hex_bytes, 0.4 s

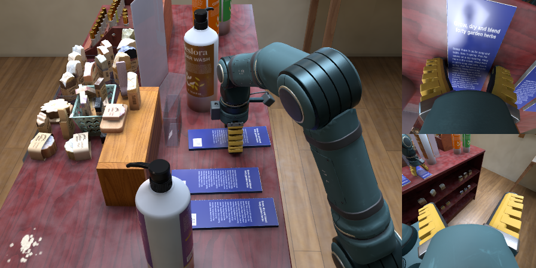R 640 455 676, -58 35 74, 73 -19 66, 87. L 68 692 779, 0 100 0, 5 0 -100, 72. Camera 700, -1 66 75, 100 2 0

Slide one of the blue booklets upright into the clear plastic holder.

80080080080080080000A7FA800808800800800624
